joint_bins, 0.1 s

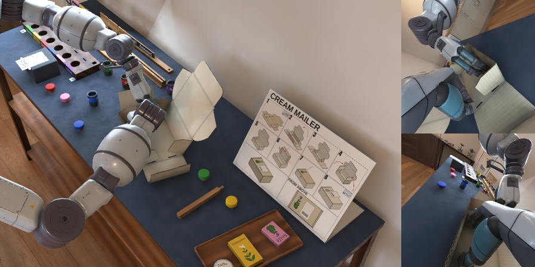R joints 72 28 -59 85 82 -68 -47, 715 9 31, -1 2 -100, 3 100 2, 79, tips 19 9 154, 30 109 155, 6 107 155. L joints 91 45 -87 87 97 -38 -67, 802 137 56, 41 -1 -91, 1 100 0, 0, tips 19 -46 153, 26 -63 155, 6 -65 153. Torso joints 489. Base. Camera 502 -1241 1324, 24 66 -71, 94 -34 0

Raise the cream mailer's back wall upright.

124 135 137 136 131 133 151 176 129 128 128 128 128 128 128 130 127 127 128 128 128 128 129 127 0 128 128 128 128 128 128 128 128 128 128 128 128 128
